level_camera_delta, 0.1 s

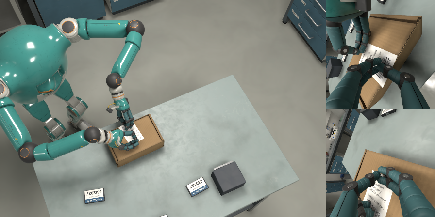R -112 1672 634, 75 66 11, -42 60 -68, 0, tips 0 -9 144, 12 3 146, -12 -1 142. L -155 1679 719, 23 71 -67, -67 62 42, 0, tips 0 1 142, 12 -6 147, -12 -10 148. Base. Camera 2620, 1 90 44, 100 -1 0

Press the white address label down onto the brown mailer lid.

R501508499500500500500t500501500i500500499m500511504 L497507506501500501501t500504502i500506497m500509496 B500500500
